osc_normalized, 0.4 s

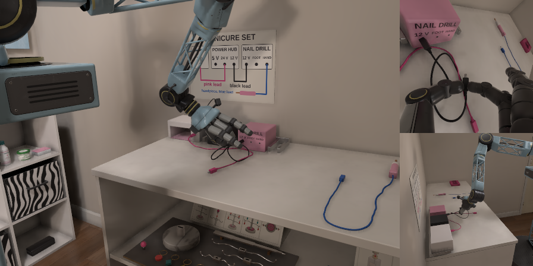R 744 13 67, 38 -63 -68, -41 -77 48, 6, tips 0 -17 157, 30 94 177, 0 12 159, -30 95 176. Base. Camera -128 -655 420, 70 66 -27, 68 -73 -4

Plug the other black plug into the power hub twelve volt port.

[0.162, 0.415, -0.054, -0.136, 0.066, 0.705, 1.00, 0.000, 0.007, 0.002, 0.000, 0.000, 0.000, 0.000, -0.009, 0.001, 0.000, 0.000, 0.000, 0.000, 0.000, 0.000]
